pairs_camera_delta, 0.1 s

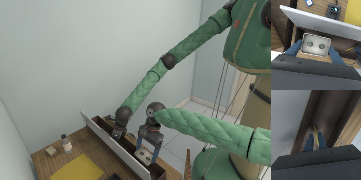R -121 307 917, -28 85 45, 21 -40 89, 16. L 47 293 715, -21 95 22, -67 -30 68, 89. Camera 1487, -6 -89 -45

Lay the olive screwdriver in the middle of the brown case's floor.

R: position x=-8 y=-45 z=-10 rotation rx=+0.0 ry=+0.1 rz=-0.1 | L: position x=-5 y=-2 z=+5 grip=-6
